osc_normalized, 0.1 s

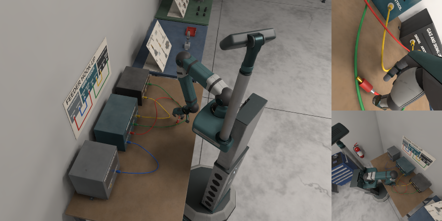R 383 -30 897, 6 -26 -96, 97 24 0, 21, tips 15 22 125, 15 72 125, 6 44 74. Base. Camera -339 1058 2438, 41 -52 -75, -76 -64 4

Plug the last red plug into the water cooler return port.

[0.005, 0.012, -0.038, 0.011, 0.003, -0.003, 0.56, 0.000, 0.000, 0.000, 0.000, 0.000, 0.000, 0.000, 0.000, 0.000, 0.000, 0.000, 0.000]
